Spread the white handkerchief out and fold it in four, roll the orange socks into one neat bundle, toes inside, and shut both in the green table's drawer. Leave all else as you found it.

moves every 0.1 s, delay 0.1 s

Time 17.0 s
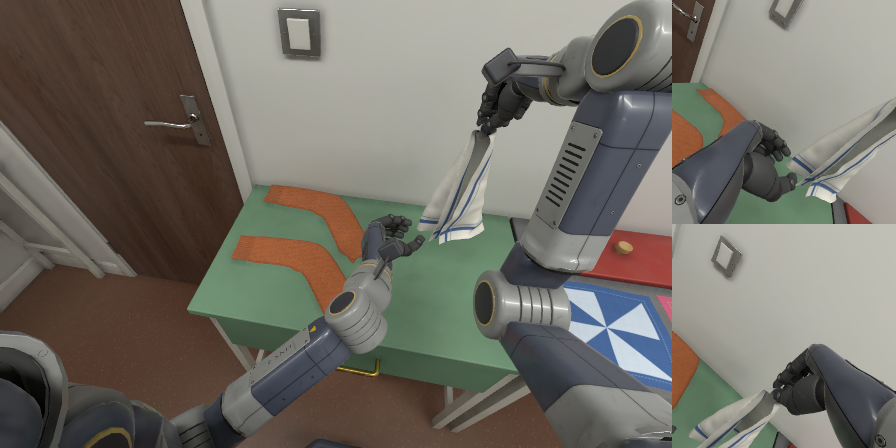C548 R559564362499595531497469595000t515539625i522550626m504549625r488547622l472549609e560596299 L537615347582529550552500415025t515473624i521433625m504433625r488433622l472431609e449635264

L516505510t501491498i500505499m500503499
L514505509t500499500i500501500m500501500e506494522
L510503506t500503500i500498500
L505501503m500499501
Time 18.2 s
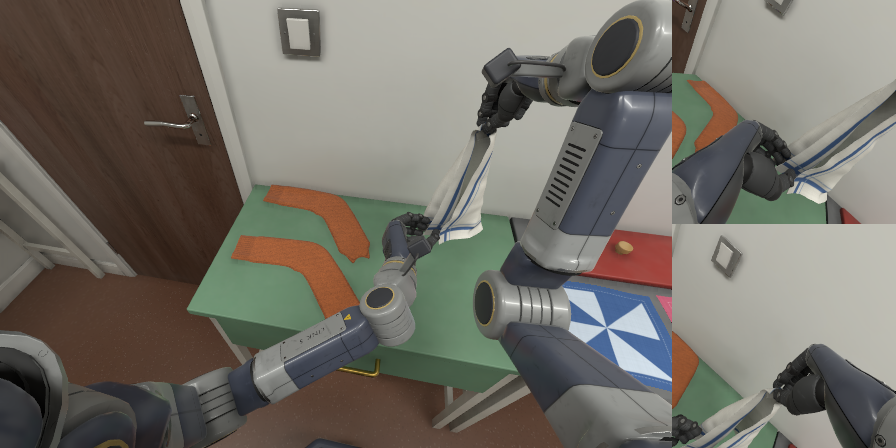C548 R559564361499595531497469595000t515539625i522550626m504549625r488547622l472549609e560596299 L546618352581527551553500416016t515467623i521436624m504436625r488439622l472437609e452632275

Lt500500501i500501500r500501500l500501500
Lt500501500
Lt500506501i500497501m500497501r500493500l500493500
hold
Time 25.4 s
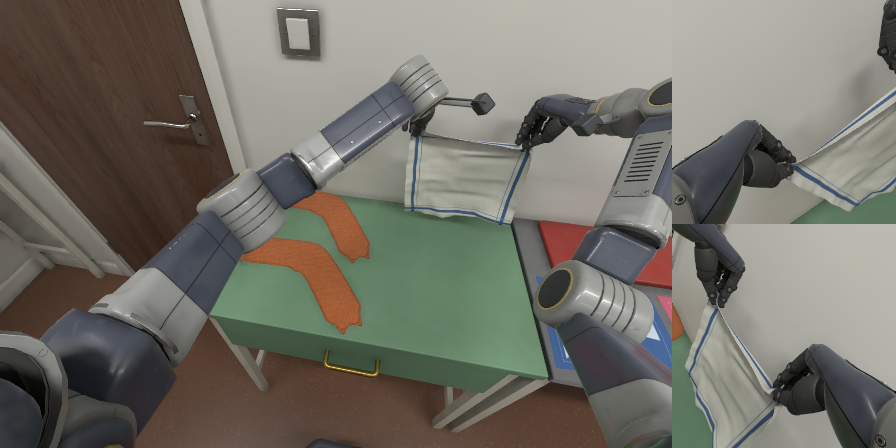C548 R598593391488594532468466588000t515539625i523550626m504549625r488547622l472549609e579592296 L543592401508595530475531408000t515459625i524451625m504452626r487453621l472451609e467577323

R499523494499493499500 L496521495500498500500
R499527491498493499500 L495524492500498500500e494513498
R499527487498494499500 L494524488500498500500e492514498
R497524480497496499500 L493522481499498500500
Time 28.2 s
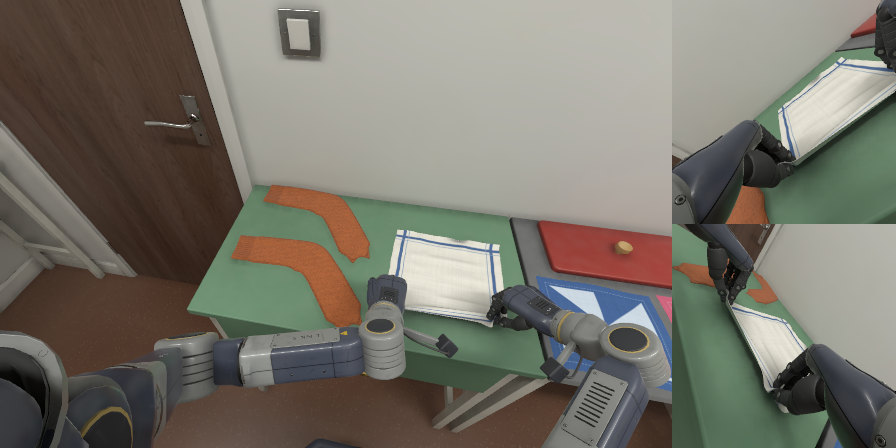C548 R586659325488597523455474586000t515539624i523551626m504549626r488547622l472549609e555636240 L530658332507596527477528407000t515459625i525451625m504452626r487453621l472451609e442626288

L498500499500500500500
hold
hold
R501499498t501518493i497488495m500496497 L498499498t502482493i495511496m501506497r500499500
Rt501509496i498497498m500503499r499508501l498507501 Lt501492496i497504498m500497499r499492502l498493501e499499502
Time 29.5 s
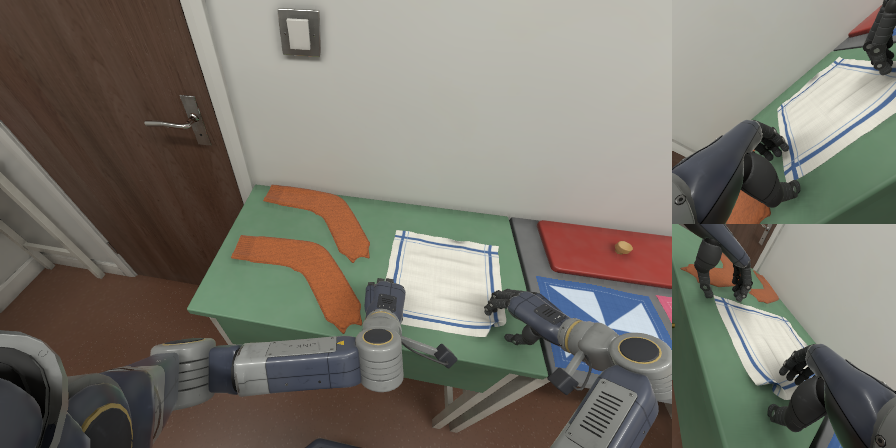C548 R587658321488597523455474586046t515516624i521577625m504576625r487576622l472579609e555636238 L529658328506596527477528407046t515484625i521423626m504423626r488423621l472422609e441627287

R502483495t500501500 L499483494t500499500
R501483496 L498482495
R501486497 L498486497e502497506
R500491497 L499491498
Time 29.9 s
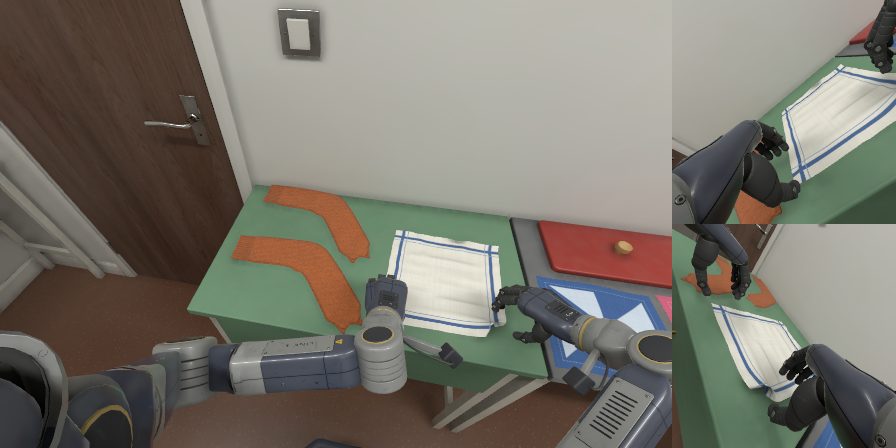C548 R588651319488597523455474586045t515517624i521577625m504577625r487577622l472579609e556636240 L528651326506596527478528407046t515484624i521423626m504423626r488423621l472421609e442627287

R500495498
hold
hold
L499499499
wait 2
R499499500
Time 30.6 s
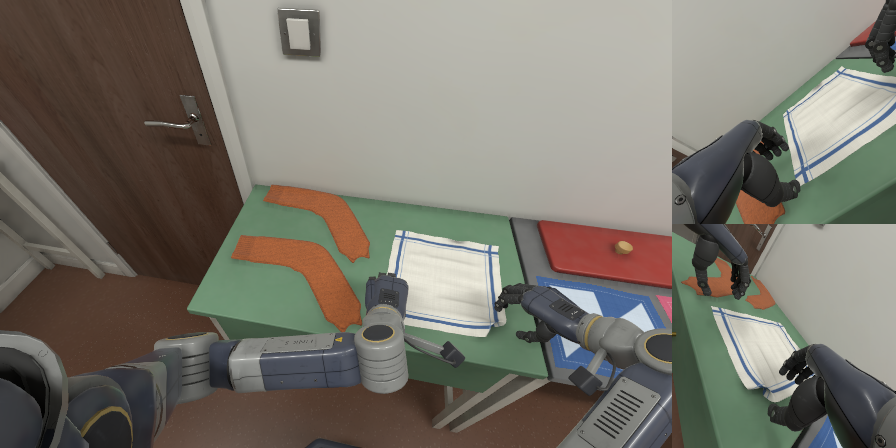C548 R588649319488597523455474586045t515517624i521577625m504577625r487577622l472579609e556636241 L528649326506596527478528407045t515483624i521423626m504423626r488423621l472421609e442626289

R498499500
hold
hold
hold
R500500506499504500500t500492500i500507500m500508500r500508500l501506500 L503500506498501501500t500507500i500493500m500493500r500492500l501495500
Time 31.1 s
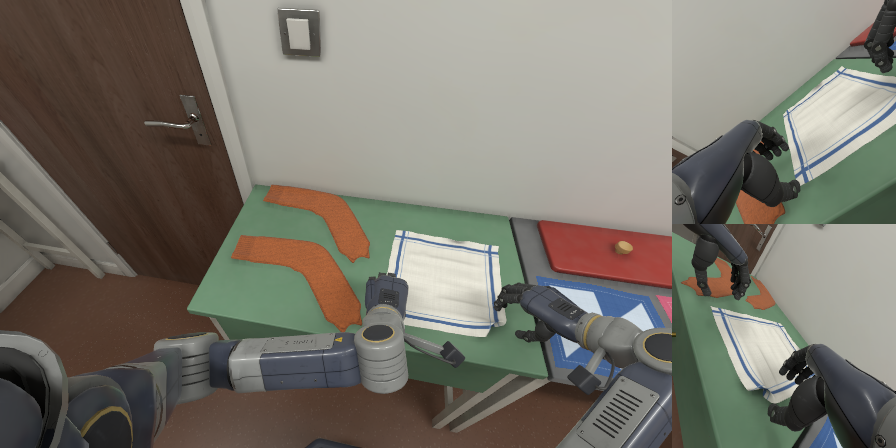C548 R588649319488597523455474586045t515517624i521577625m504577625r487577622l472579609e556636241 L528649326506596527478528407045t515483624i521423626m504423626r488423621l472421609e442626288

R500501514496508499500 L507501516496502501500
R500501525493514499500m500506500 L511502529493503502500
R501502534491519498500t500498500l500503500 L515502539491504503500t500503500r500498500l500496500e515481529
R501502540490522497500i500501500 L519502544490504503500l499497500e519475534
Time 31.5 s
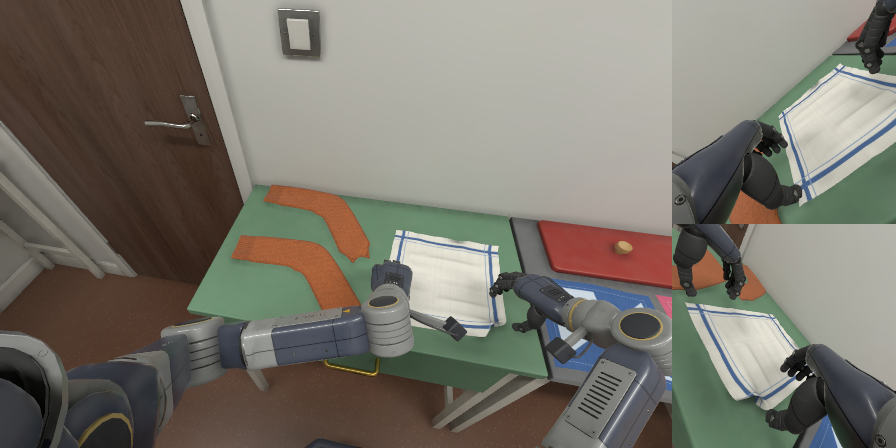C548 R589650327492598516470482594060t515509624i521583625m504584625r487585622l473585609e557635243 L532650336504598519474519405058t515490624i521416626m504416626r488415621l473416609e445623294

R501502541489523497500 L520502545489505503500
R501504536491520498500 L517503540490504502500
R501507528494516498500 L513506531493503501500
R500511516496510498500 L508511518496502501500
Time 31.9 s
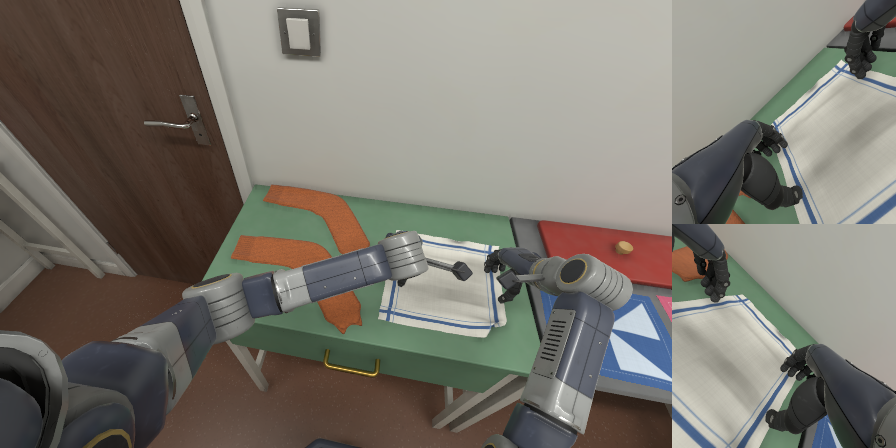C548 R589652343498600503500497600060t515510624i521584625m504584625r487585622l473587609e559633253 L540652353500600503467503405060t515491625i521416626m504416626r488415621l472413609e453613306

R499513507498505499500 L503514508
R499515502500502499500 L500515502
R500515499 L499515499
R500511498 L499512499
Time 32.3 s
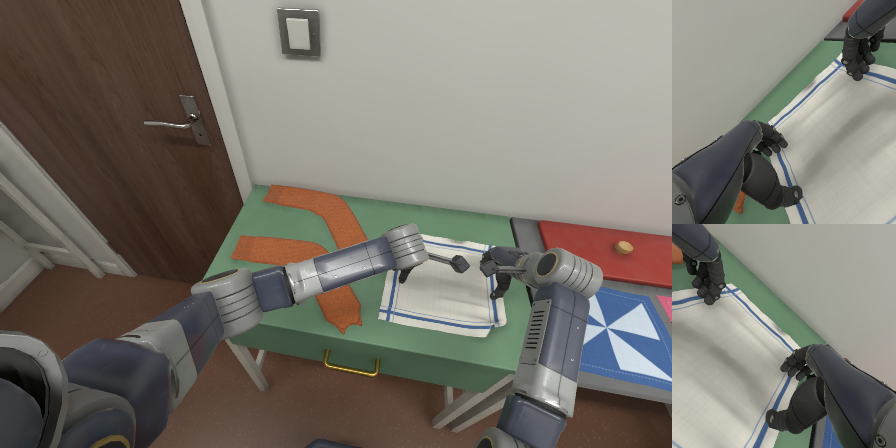C548 R590659347500600500507500600060t515510624i521584625m504584625r487585622l473587609e559632255 L542658357500600500466500406060t515491625i521416626m504416626r488415621l472413609e457611307

R500507499 L499508499500500500500
hold
Lm500499500
hold
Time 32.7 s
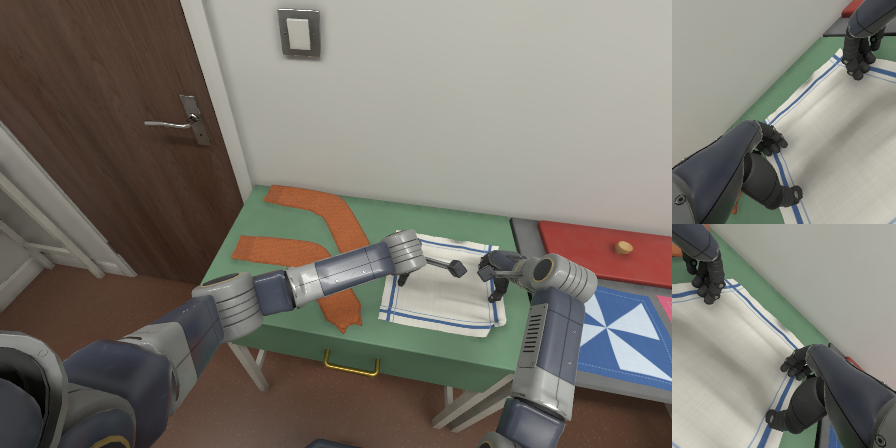C548 R590661347500600500507500600060t515509624i521584625m504584625r487585622l473587609e559633254 L542661357500600501466501406060t515491625i521416626m504416625r488415621l472413609e457612307

hold
Rt500505500i500495500m500495500r500495500l500496500 Lt500495500i500504500m500505500r500505500l500505500
R499501500 L500501500
Rt500505500i500495500r500495500l500496500 Lr500505500
Rt500505500i500495500m500495500r500495500l500496500 Lt500496500i500505500m500505500r500505500l500504500
Ri500495500m500495500r500495500 Lt500496500i500505500m500505500r500505500l500504500
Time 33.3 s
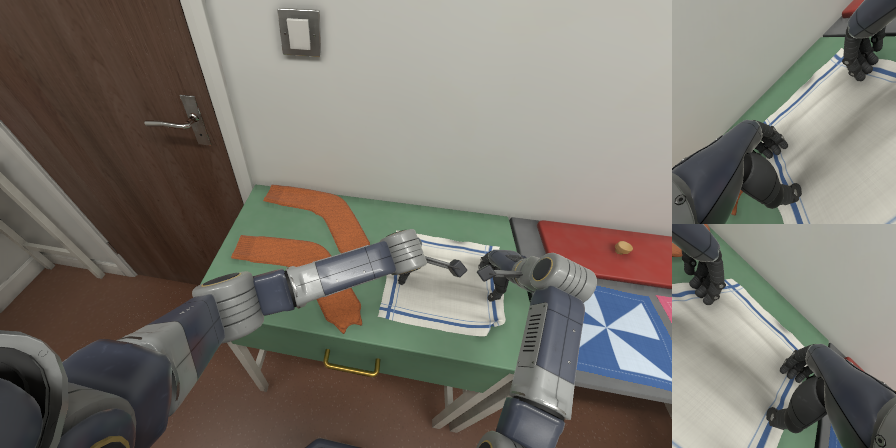C548 R590661347500600500507500600052t515512624i521580625m504579625r487580622l473583609e559633254 L542661357500600501466501406053t515487625i521418626m504420625r488420621l472418609e458612307

Rt500504500i500495500r500495500l500496500 Lt500496500i500505500m500505500r500505500l500504500
Rt500504500i500495500m500495500r500495500l500497500 Lt500496500i500505500m500505500r500505500l500504500
Rt500504500i500495500m500495500r500495500l500496500 Lt500496500i500506500m500505500r500505500l500505500
Rt500505500i500495500r500495500l500496500 Lt500495500i500506500m500505500r500505500
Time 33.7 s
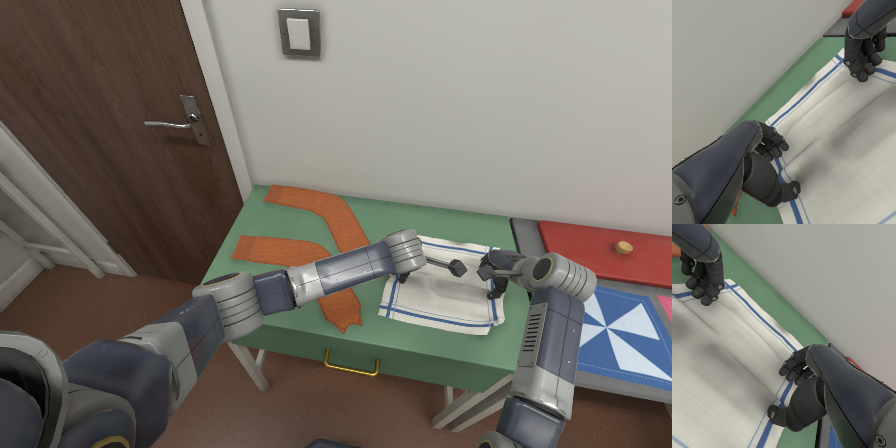C548 R590661347500600500507500600044t515516624i521575625m504574625r487574622l473578609e559633254 L542661357500600501466501406044t515484625i521423626m504426625r488426622l472423609e458612307

Rt500505500i500495500m500495500r500495500l500496500 Lt500495500i500506500m500505500r500505500l500505500
Rt500505500i500494500m500496500r500495500l500496500 Lt500495500i500506500m500505500r500505500l500505500
Rt500505500i500494500m500496500r500495500l500496500 Lt500495500i500506500m500505500r500505500l500505500
Rt500505500i500494500m500495500r500495500l500496500 Lt500494500i500507500m500505500r500505500l500505500
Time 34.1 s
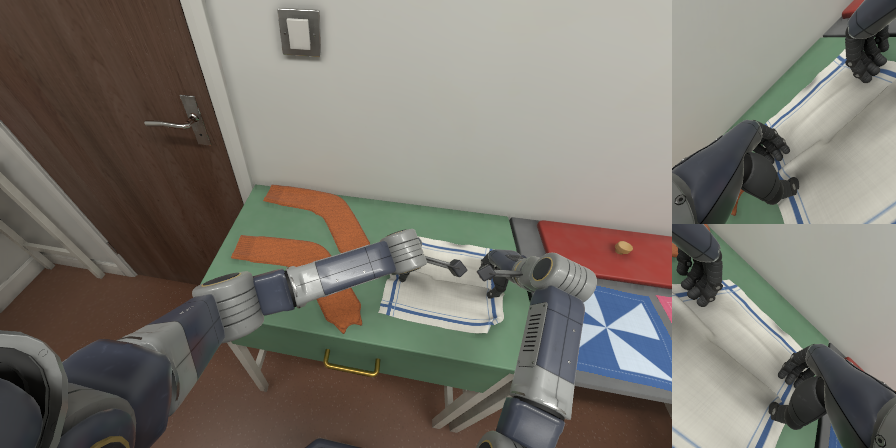C548 R590661347500600500507500600034t515520624i521569626m504568625r487568622l472573610e559633255 L542661357500600501466501406033t515479625i521429626m504432625r488432622l472429609e458612307

Rt500505500i500494500r500495500l500495500 Lt500494500i500507500m500505500r500505500l500506500
Rt500505500i500494500m500495500r500495500l500495500 Lt500494500i500507500m500505500r500505500l501506500
Rt500506500i500494500m500495500r500495500l500495500 Lt500494500i500507500m500505500r500505500l501506500
Rt500506500i500494500m500495500r500495500l500494500 Lt500494500i500507500m500505500r500505500l500506500
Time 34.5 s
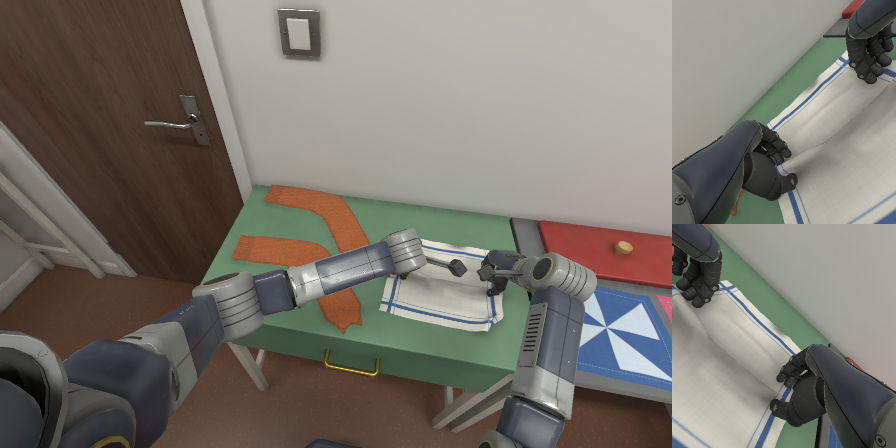C548 R590661347500600500507500600023t515525625i521563626m504563625r487562622l472568610e559633255 L542661357500600501466501406020t515473625i521436626m504438625r488438622l472436609e458612307

Rt500506500i500494500m500495500r500495500l500494500 Lt500494499i500507499m500505500r500505500l500505500
Rt500506500i500493500m500495500r500495500l500494500 Lt500494500i500508499m500505500r500505500l500506500
Rt500506499i500493499m500495500r500494500l500494500 Lt500494500i500507500m500505500r500505500l500506500
Rt500506500i500493499m500495500r500494500l500494500 Li500505500m500505500r500505500l500506500
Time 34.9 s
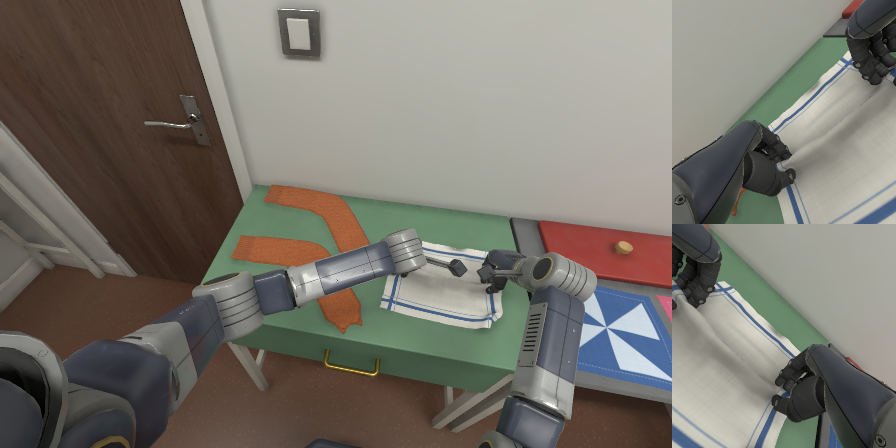C548 R590661347500600501507499600011t515531625i521556626m504557625r487556622l472561610e559633254 L542661357500600501466501406006t515466624i521444626m504444625r488444622l472443609e458612307

Rt500506500i500493499m500495500r500494500l500494500 Lt500494500i500506499m500505500r500505500l500506500
Rm500495500r500495500l501494500 Lt500493500i500506498m500506500r500505500
Rt500507500m500495500l501494500 Lt500494498i500506498m500502499r500505500
Rt501507498i500497499m500498499 Lt501485495i499511496m500504498
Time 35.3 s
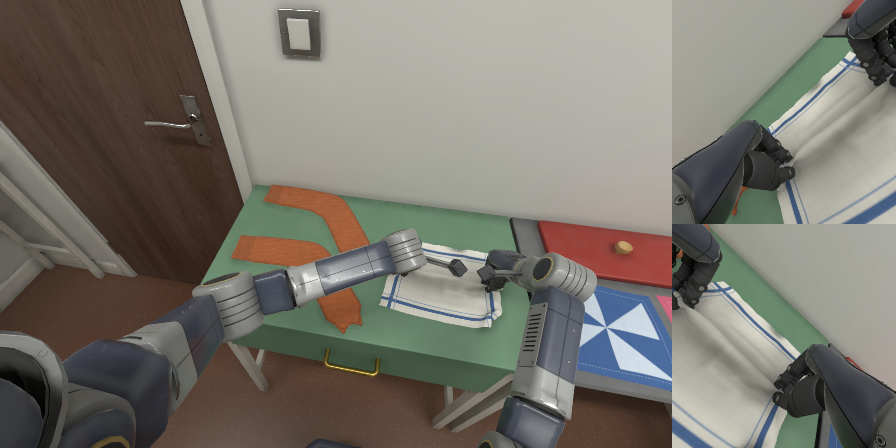C548 R590661347500600500507500600000t515535625i521549625m504551626r487549622l472553610e559633255 L542661357500600501466501406000t515463626i522448626m504450626r488450622l472450610e458612307

R500502499t501516495i499492497m500496498 Lt502477490i498515494m501506496
R500497498t502525491i498488495m501493497 L498497499t502474490i497516494m501507497e498497503
R500491498t503527489i498487494m501492496 L498491499
R500486499 L499485499
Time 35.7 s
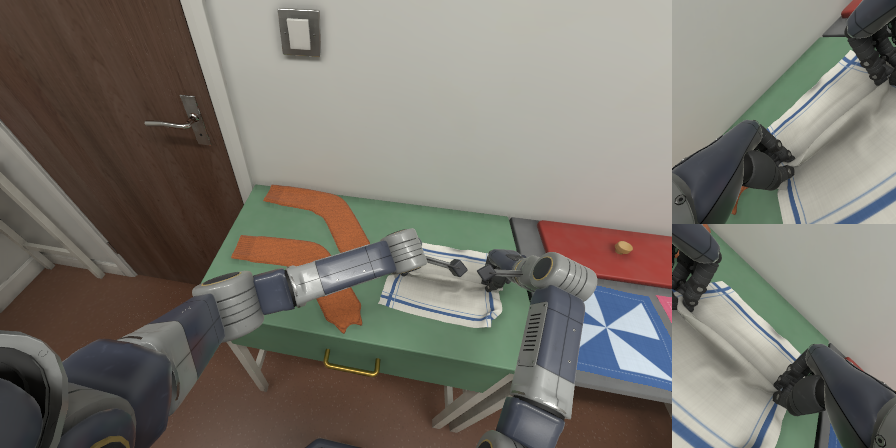C548 R590660347500600500507500600000t515536625i521549625m504549625r487547622l473549610e559633255 L542660357500600500466500406000t515461625i524451625m504451625r488453622l472451610e457612307

R500483498 L499483499
R500486498t504525490 L499486499
R500491499 L498491499
R499495500 L499495499
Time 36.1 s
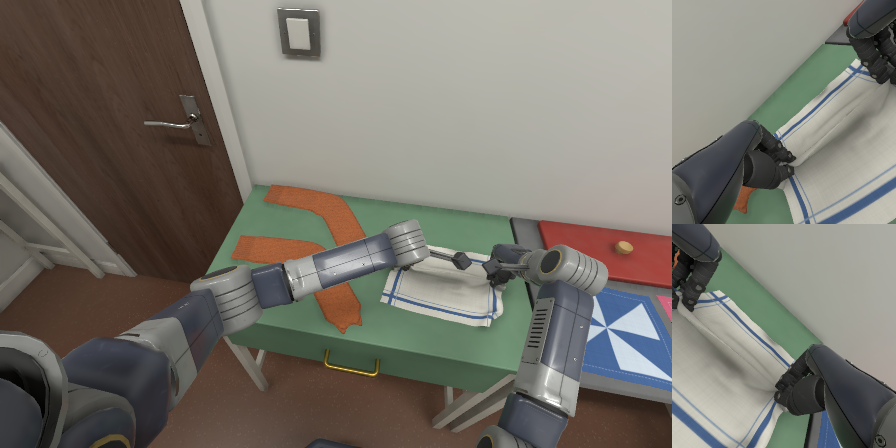C548 R590654346500600500507500600000t513538625i518550625m504549625r487547622l473549610e559632256 L542654357500600500466500406000t515461625i525451625m504451626r488453622l472451610e457610308

hold
hold
R500500499
R500499499 L499499500
R500494501 L499494501
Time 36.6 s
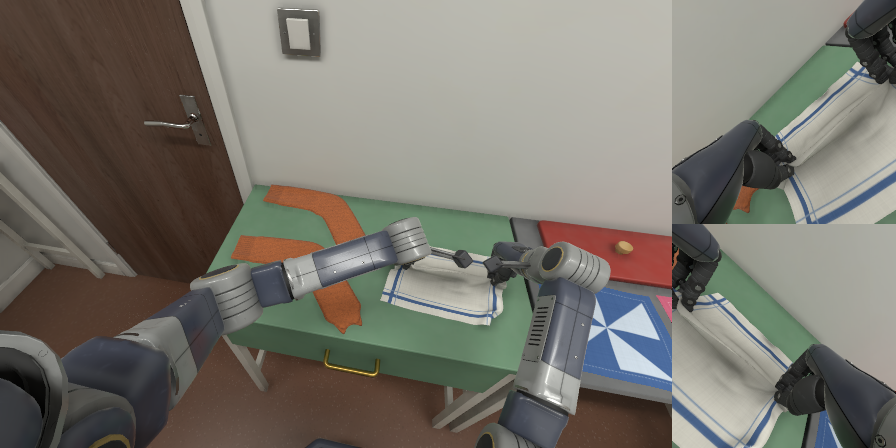C548 R590653347500600500507500600000t513538625i518550625m504549625r487547622l473549610e559632256 L542653357500600500466500406000t515461625i525451625m504451626r488453622l472451610e457610309

R500487503501500500500 L500488503501500499500
R501478507502499500500 L501479506502499499500
R502470510503498500500 L501470509503498499500
R502465512504498500500 L502465509503498499500e505484511
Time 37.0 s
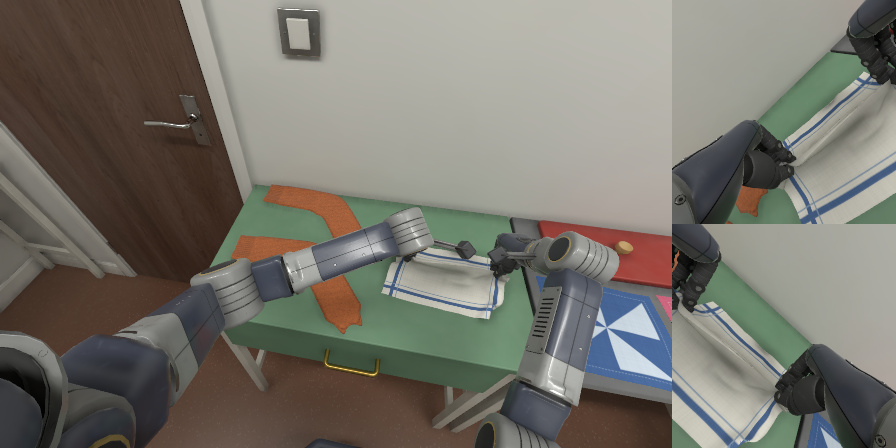C548 R590646349500600502506498600000t513538625i518550625m504549625r487547622l473549610e560631259 L542646359501600502467502406000t515461625i525451625m504451626r488453622l472451610e457608310

R502464512503499499500 L502464510503498499500e505482512
R502465513503499499500 L502465512503498499500t503476490e506483511
R502468515504498500500 L502468514503498499500
R503474520504499500500e504485523 L503474518503498499500
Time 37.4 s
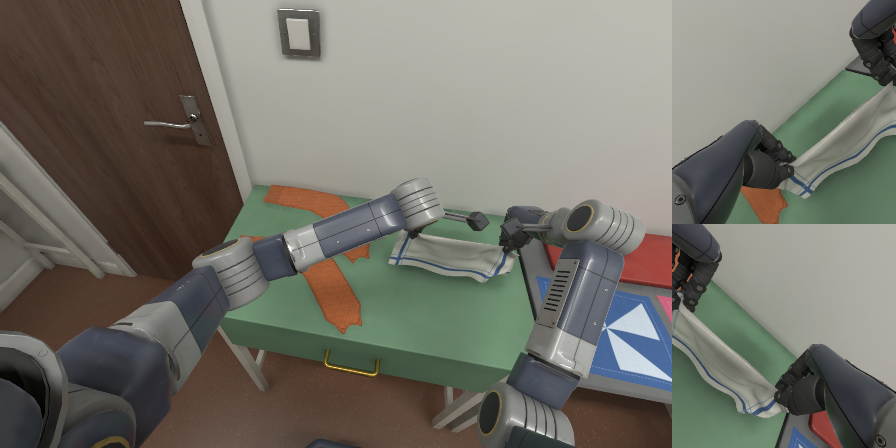C548 R591631356500600507504493600000t513538625i518550625m504549625r487547622l473549610e563626268 L543631365502600507470507405000t515461625i525451625m504451626r488453622l472451610e459601314

R504481523503499500500 L504481522504499499500
R504489523503499500500 L504489523504500499500
R504496520504500500500 L503496520503500499500
R501505510504501500500 L501505510503500499500
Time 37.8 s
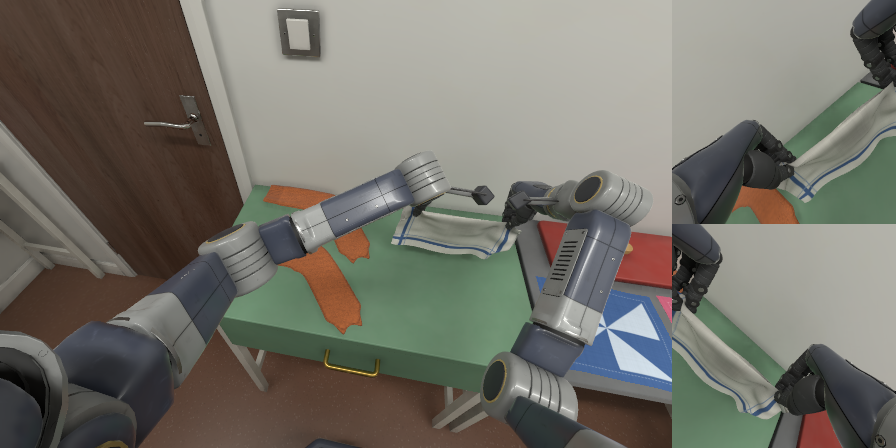C548 R593625366500599512502488599000t513538625i518550625m504549625r487547622l473549610e565620277 L545625374503599512471512405000t515461625i525451625m504451626r488454622l472451610e463596317

R499513499503500499500 L499513499503500499500
R497519489503500499500 L497519489503500498500
R496522483503500500500 L495522484503500498500
R495524478503500500500 L495524479503500499500e489518491
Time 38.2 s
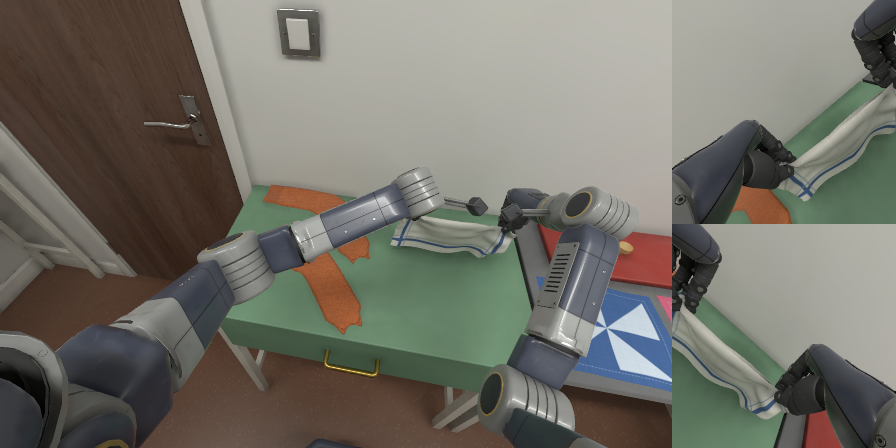C548 R593631365500599516502484599000t513538625i518550625m504549625r487547622l473549610e564623273 L545631374505599516472517405000t515461625i525451625m504451626r488454622l472451610e462599315

R495524475504500500500 L495524475503500499500e489518490
R495524473504500500500 L494524472503500499500e488520487
R494523472503500500500 L494524471503500499500
R494523471503500500500 L493524471503500499500
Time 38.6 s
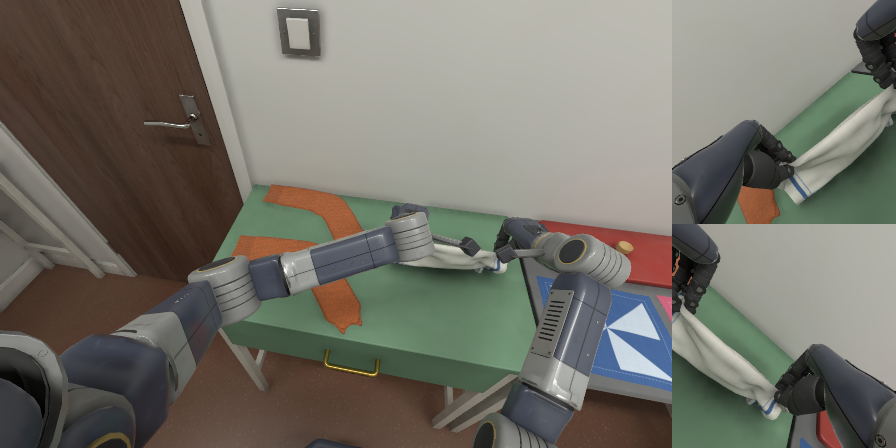C548 R591642354500598522503478598000t513538625i518550625m504549625r487547622l473549610e560631259 L543642363506598521472522406000t515461625i525451625m504451626r488454622l472451610e456608310

R494524471503500500500 L493524471503500499500
R494523472503500500500 L494523472503500500500
R495520474503500500500 L495521474503500500500
R496517476503500500500 L495516476503500499500e493511486
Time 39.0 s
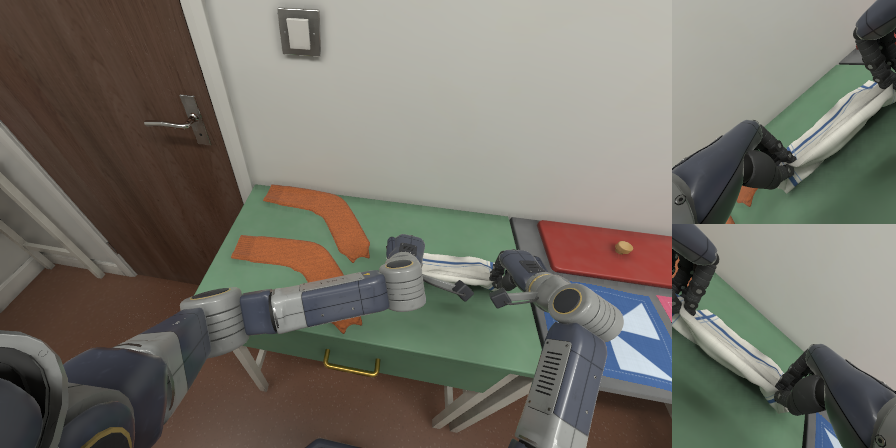C548 R589652342501596526502474596000t513538625i518550625m504549625r487547622l473549610e555635243 L541652351507596525472526408000t515461625i525451625m504451626r488454622l472451610e452617302

R496513478503500500500m500494497 L495513478502500499500e493509488
R496510481 L495510482502500500500e495508489
R496507484501500500500 L496507484e496507490
R497505488501500500500 L497505488501500500500e497505493
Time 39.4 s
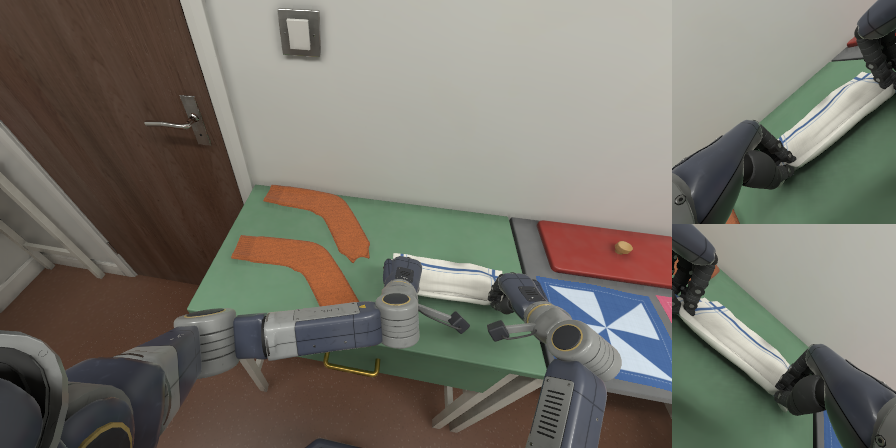C548 R587658334501595530503470595000t513538625i518550625m504549625r487547622l473549610e552636230 L539658343508595529472530409000t515461625i525451625m504451626r488454622l472451610e449622296

R498503492501500500500 L498504492e498503496
R499501496
hold
L499499499
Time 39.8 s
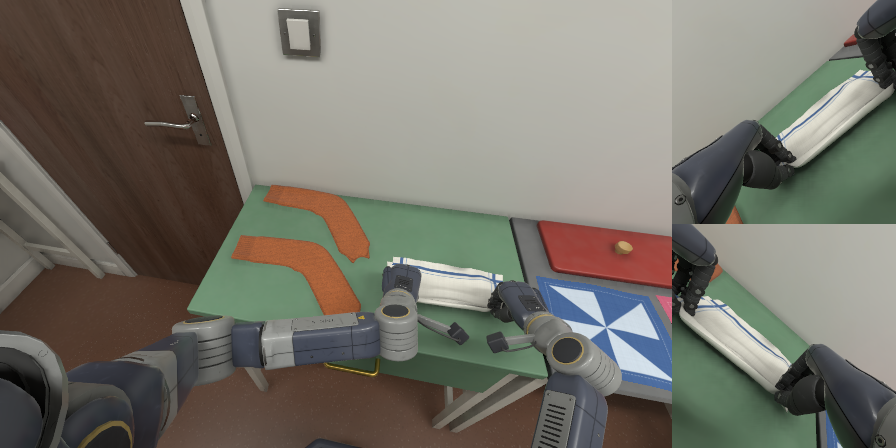C548 R587659331501595531503469595000t513538625i518550625m504549625r487547622l473549610e550636226 L539659340508595529472530409000t515461625i525451625m504451626r488454622l472451610e448623294

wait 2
R499499498 L499500499501500499500t503477490i494512494r500499500
Rt503513495i502495498m500504500r499509501l498507501 L499500498t502488495i495503499m500497499r499491501l498493501
R499500497t502490500i502517502m500519501r498524502l496523502 L499499497t500509499i496486501m500485500r498475503l497482502
R499500496t502473500i503532501m500529501r498531501l499532501 L499499496t500524500i497472502m500472502r498469500l500474501
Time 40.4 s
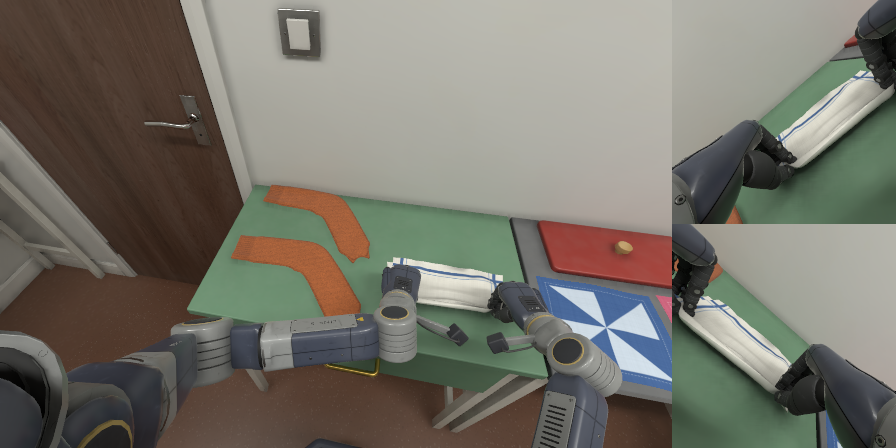C548 R587659331501595531503469595000t513538625i518550625m504549625r487549622l472550610e550636226 L539659340509595530473531409000t515461625i526452625m504451626r488452622l472450610e448624294

R499499495t502468500i502530500m501530500r500527499l502525500 L499500495t502529500i500470499m500472500r500476499l501478500
R499499495t500478499r502515498l502516498 L499500495t501521500i499480499m500482499r502489498
R498501494t500487499i500508499r502508498l502508498 L498500494i498491499r502495499l502492498
R498501493t500491499i500503499r501504499 L498500493t500506500l501494498
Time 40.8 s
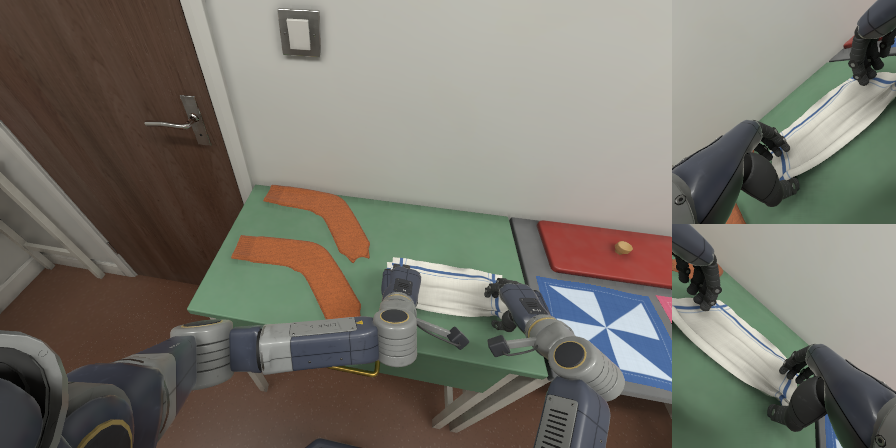C548 R587659329501595531503469595052t515514624i521581626m504581626r486581622l472581611e550635224 L539659338509595530473531409046t515483624i522422626m504421626r487422622l471423611e448624293

R498499490l501503499 L498498491t500506500i500499500
R498497488t500493500 L498496489
R497492487t500495500 L497491487t500503500
R496487487t500500501 L497486487t500499500
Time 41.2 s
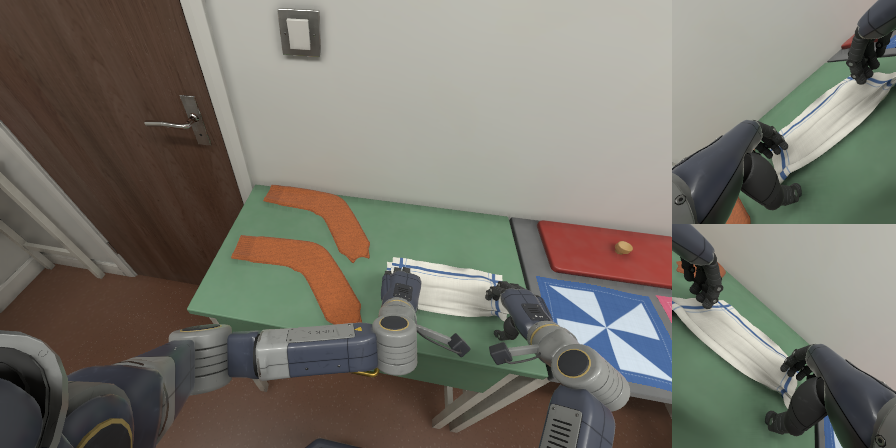C548 R586658326501595531503469595061t515508623i521584625m504584626r487585621l473587609e549635221 L538658335509595530473531409053t515488624i521420626m504420625r488419622l472418609e447625291

R497481489t500504501 L497481489t500498500e501498504
R497477492500499500500 L496477492
R495479497499493499500 L490476497499500501500t500498500
R492484502497487498500 L482476502
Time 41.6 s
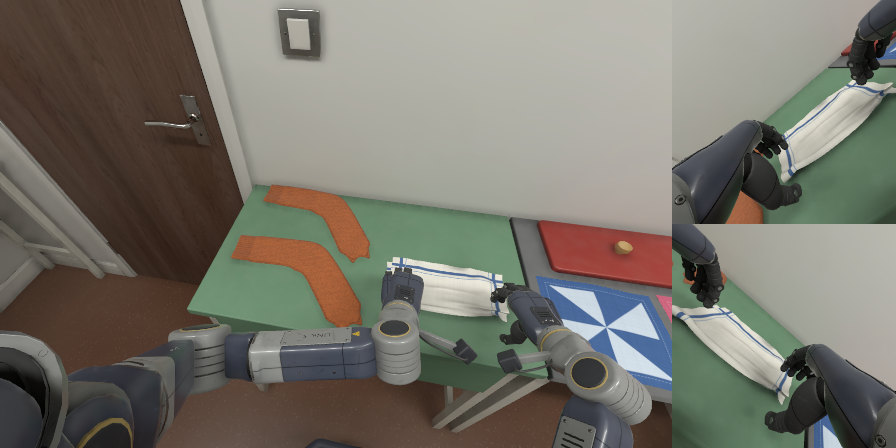C548 R585650321501595531502469595061t515508625i521584625m504584626r487585621l473587609e548634219 L537650330509595530473531409053t515488624i521420625m504420625r488419622l472417609e447625292

R488490508496479497500 L471479507499501500500e476499496
R485497513494472496500 L462482511499502500500e466499492
R482500516494468495500 L457483513498503501500e463498489
R481501516494466495500 L455483514498503501500e462496489
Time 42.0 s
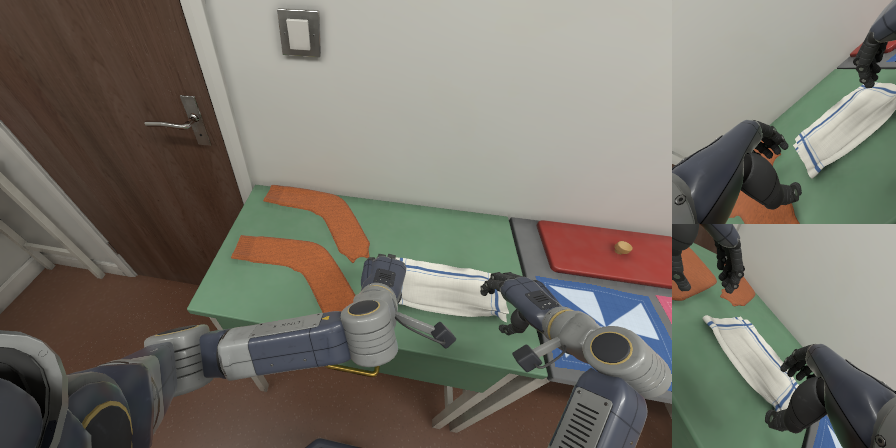C548 R580646324497597524472476593060t515509625i521584625m504584626r487585621l473587609e552636233 L525641333509595529471530409052t516487624i521420625m504420625r488419622l472417609e437625290

R482502516493466495500 L455483515498502501500e462493490
R482502516493466495500 L455484515498502501500e463490491
R481501516493466495500 L457486519499503501500e464487492
R481502516494467495500 L459488524499503500500e466484493
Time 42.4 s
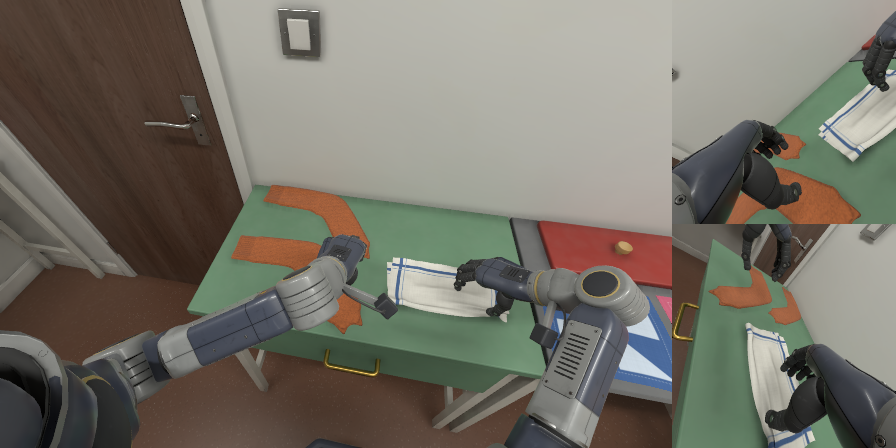C548 R572648331495599512427488567060t515509625i521584625m504584626r487585621l473587609e559633253 L505634339509596525467527409052t515487624i521420625m504420625r488419622l472417609e421622285

R483504514494471495500 L461490528499502500500e469482495
R486507511495476496500 L463492531500502500500e473481497
R491509507497484498500 L464494533500503500500e475481498
R495509503499491499500 L464494533500503500500e477480500
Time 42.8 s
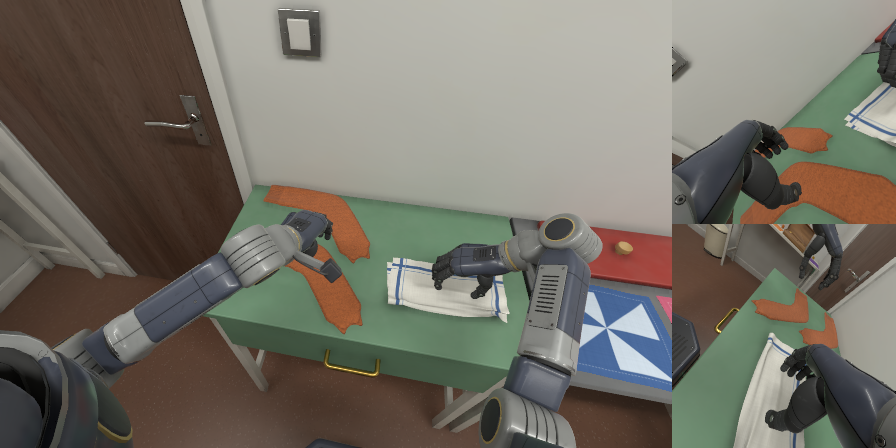C548 R565650337499600501404499529060t515509625i521584625m504584626r487585621l473587609e564626268 L488630351510597524463526411052t515487624i521420625m504420625r488419622l472417609e407614282

R498506501 L466493531500502500500e480480501
R500503500 L469493528501502500500e484481502
L477495521501502500500
L485497514
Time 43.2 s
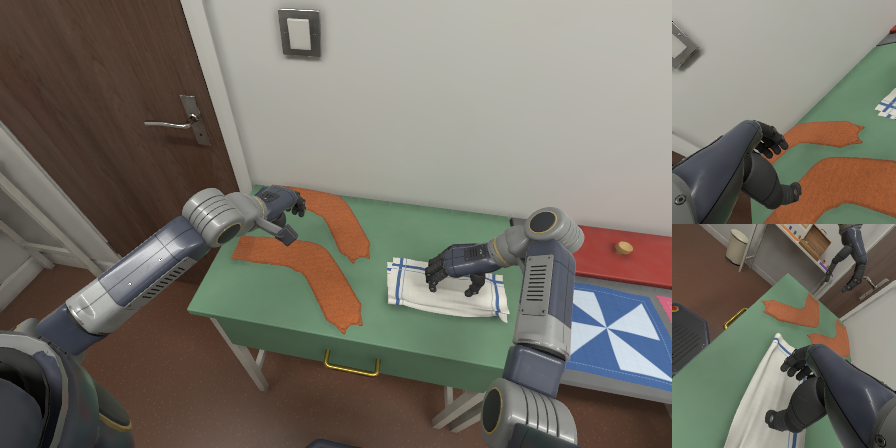C548 R563653338500600500402500521060t515509625i521584625m504584626r487585621l473587609e565625270 L473627365511597523459526412052t515487624i521420625m504420625r488419622l472417609e398605282

L493498506
L498499501500500500500
hold
hold
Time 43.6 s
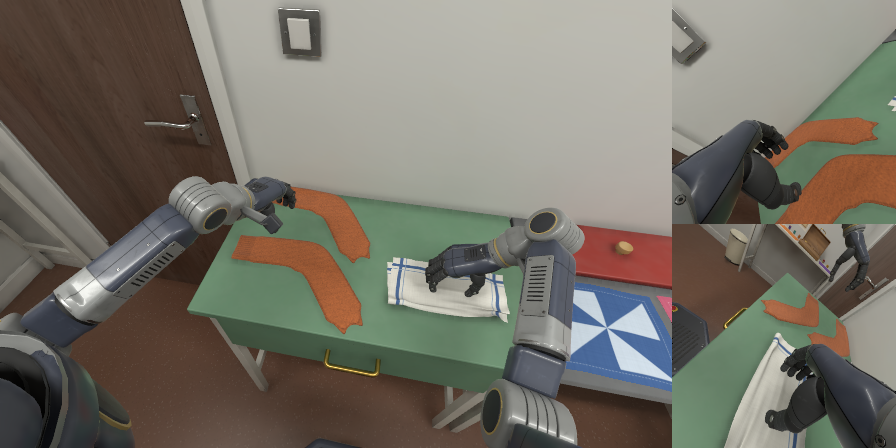C548 R564653338500600500402500522060t515509625i521584625m504584626r487585621l473587609e565625269 L469626369511597523458526413052t515487624i521420625m504420625r488419622l472417609e396603282

hold
hold
L502500498
R501500498
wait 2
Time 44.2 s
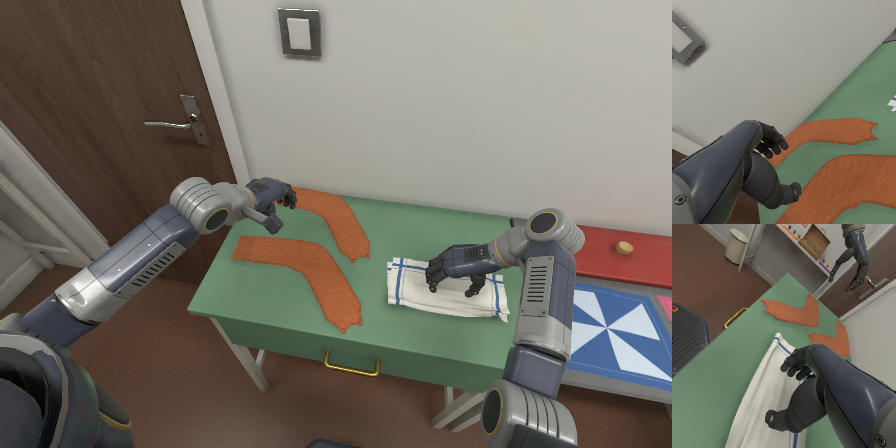C548 R564653338500600500402500522060t515509625i521584625m504584626r487585621l473587609e565626269 L469627369511597523458526413052t515487624i521420625m504420625r488419622l472417609e396603282

hold
R500502496500499500500
R499505493
R499509490500498500500
R499512489500497500500
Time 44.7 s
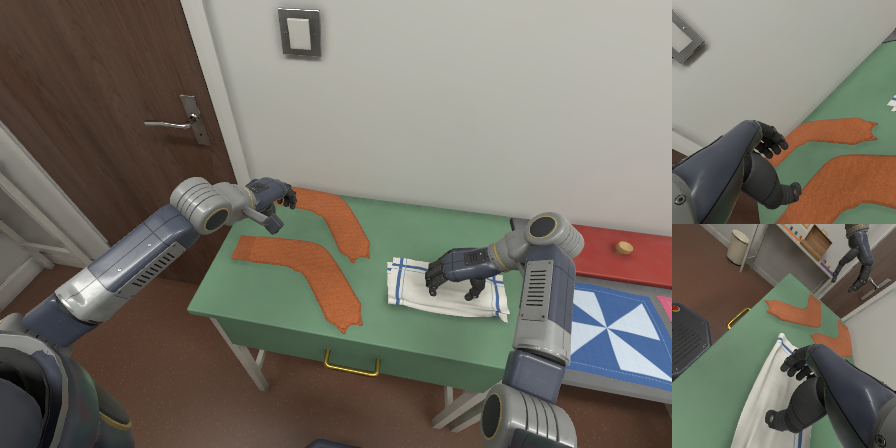C548 R563655336500600500402500521060t515509625i521584625m504584626r487585621l473587609e564626268 L469627369511597523458526413052t515487624i521420625m504420625r488419622l472417609e396603282

R499513492
R500513496
R501510498
R500506498
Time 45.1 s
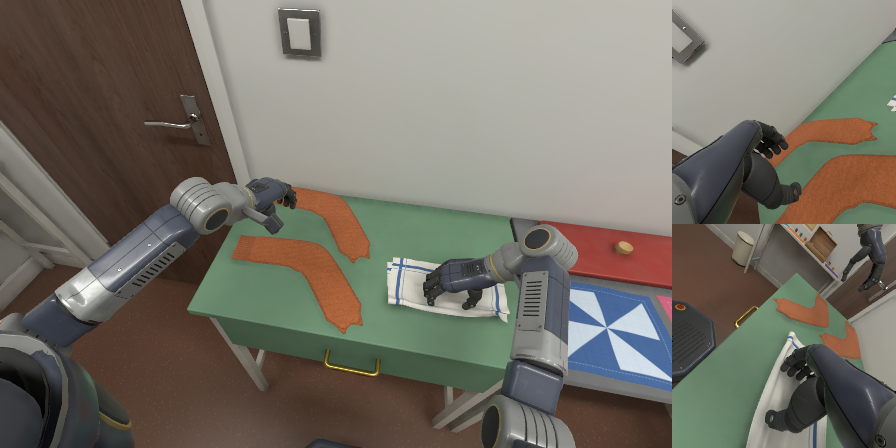C548 R563660334500600500402500518060t515509625i521584625m504584626r487585621l473587609e564628265 L469627369511597523458526413052t515487624i521420625m504420625r488419622l472417609e396603282

R500502499
R500502499
Rm499501500
hold
Rt500504499i500495500m499496500r500496500l500496500
Rm500495500r500495500l500495500
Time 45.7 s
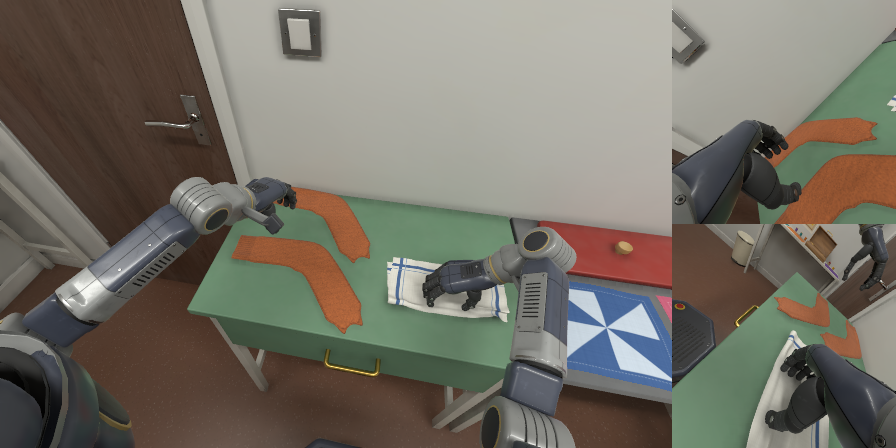C548 R563661334500600500402500518061t515508625i521584625m504584625r487585621l473587609e564628265 L469627369511597523458526413052t515487624i521420625m504420625r488419622l472417609e397603282

R499502499t500505500i500495500r500495500
Rt500505500i500495500m500495500r500495500l500496500
Rt500505500i500495500m500496500r500495500l500496500
Rt500505500i500495500m500496500r500495500l500496500
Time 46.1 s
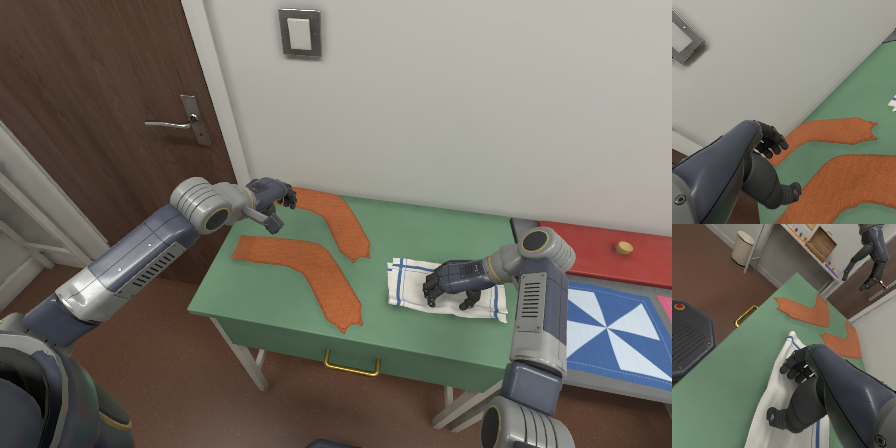C548 R563661334500600500402500518051t515513624i521579625m504578625r487578621l473581609e564628265 L469627369511597523458526413052t515487624i521420625m504420625r488419622l472417609e397603282

Rt500505500i500495500m500496500r500495500l500496500
Rt500504500m500496500r500495500l500496500
Rt500504500i500495500m500496500r500495500l500496500
Rt500504500i500496500m500496500r500495500l500496500
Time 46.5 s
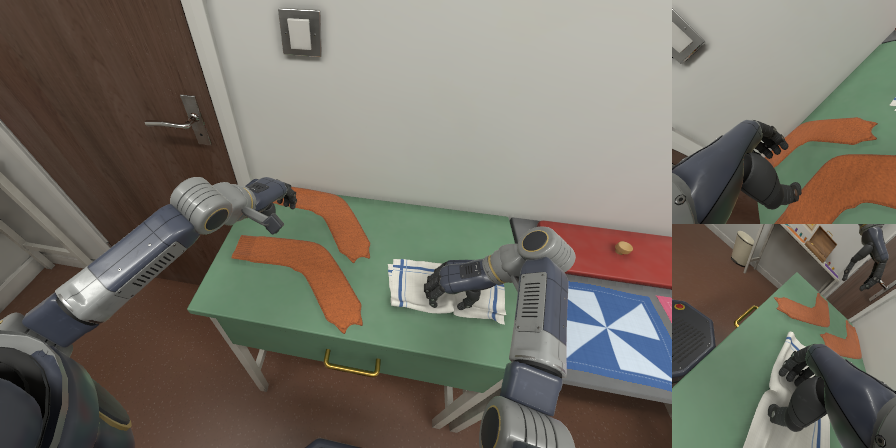C548 R563661334500600500402500518042t515517624i521574625m504574625r487572621l473576609e564628265 L469627369511597523458526413052t515487624i521420625m504420625r488419622l472417609e397603282

Rt500504500i500496500m500496500r500495500l500496500
Rt500504500i500496500m500496500r500495500l500495500
Rt500505500i500496500m500496500r500495500l500495500
Rt500505500i500496500m500496500r500495500l500495500
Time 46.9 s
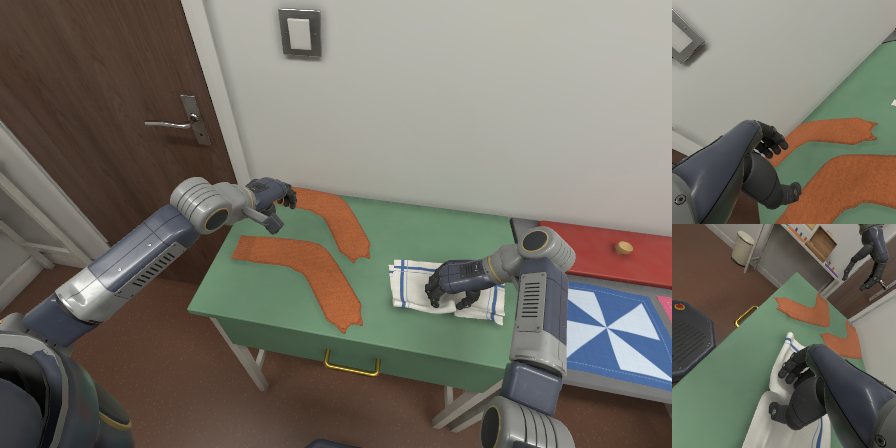C548 R563661334500600500402500518035t515520624i521570625m504569625r487566621l472570609e564628265 L469627369511597523458526413052t515487624i521420625m504420625r488419622l472417609e397603282

Rt500505500i500496500m500496500r500495500l500495500
Rt500505500i500496500m500496500r500495500l500495500
Rt500505500i500496500m500496500r500495500l500495500
Rt500505500i500496500m500496500r500495500l500495500
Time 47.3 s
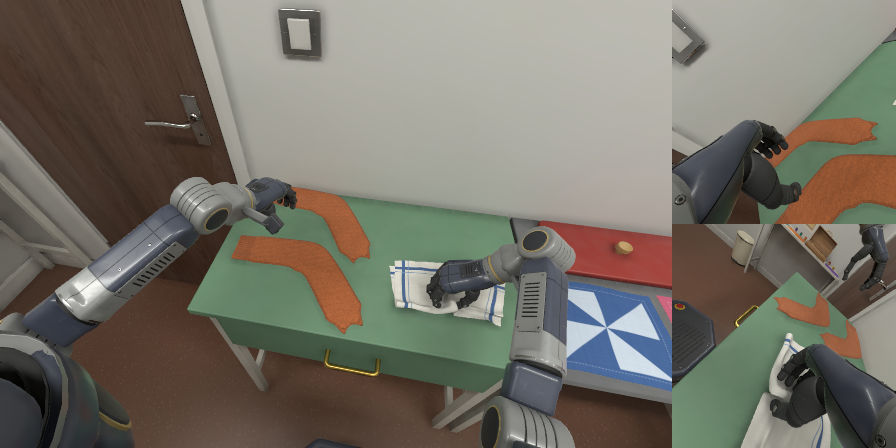C548 R563661334500600500402500518026t515524624i521566625m504564625r487560622l472564609e564628265 L469627369511597523458526413052t515487624i521420625m504420625r488419622l472417609e397603282

Rt500506500i500496500m500496500r500495500l500494500
Rt500506500i500496500m500496500r500495500l500494500
Rt501506500i500496500m500496500r500495500l500494500
Rt501506500i500495500m500495500r500495500l500494500
